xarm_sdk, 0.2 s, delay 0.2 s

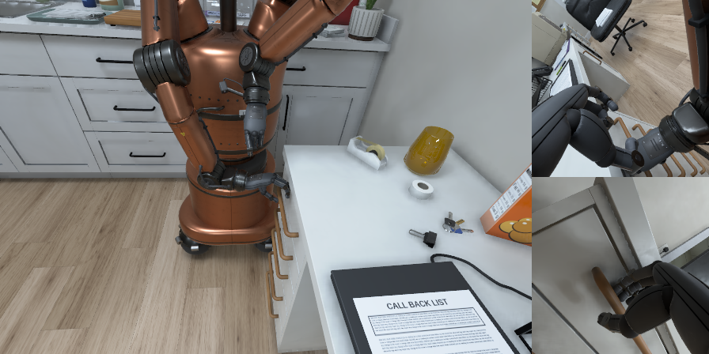R 372 159 644, 25 69 -68, 0 70 72, 28, tips 13 15 104, 18 57 105, 3 55 104, -11 59 101. L 363 58 802, -1 -2 -100, -100 2 1, 29, tips 13 -11 91, 13 -68 91, 5 -36 62, -9 -34 55. Camera 912 29 1179, -76 11 -65, 8 99 7
right.set_servo_cartesian([372.3, 159.3, 644.5, 133.4, 10.2, 169.4])
right.set_gripper_position(296)
right.move_thumb(12.6, 15.4, 103.6)
right.move_index(17.8, 57.2, 104.9)
right.move_middle(3.1, 55.1, 104.1)
right.move_ring(-11.0, 59.4, 101.4)
left.set_servo_cartesian([362.8, 58.3, 802.2, 179.7, -1.2, -90.9])
left.set_gripper_position(303)
left.move_thumb(12.8, -10.8, 90.6)
left.move_index(13.0, -68.0, 91.2)
left.move_middle(5.3, -36.2, 62.0)
left.move_ring(-8.7, -33.9, 54.9)

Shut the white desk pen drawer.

right.set_servo_cartesian([366.3, 122.2, 676.5, 133.5, 10.2, 169.5])
right.set_gripper_position(308)
right.move_thumb(12.4, 18.2, 103.8)
right.move_index(18.2, 59.3, 104.9)
right.move_middle(3.0, 60.6, 105.1)
right.move_ring(-11.0, 59.7, 101.5)
left.set_servo_cartesian([362.8, 58.6, 802.3, 179.7, -1.2, -91.0])
left.move_index(13.0, -68.1, 91.2)
left.move_middle(5.3, -36.2, 62.1)
left.move_ring(-8.8, -33.9, 55.0)
